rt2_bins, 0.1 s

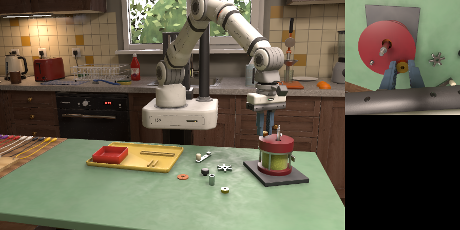R 556 385 136, -1 -1 -100, 46 -89 0, 20. Base. Camera 1568 271 438, -96 -17 -24, -17 99 -2

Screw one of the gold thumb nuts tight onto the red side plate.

0 128 128 128 128 128 128 254 128 128 128
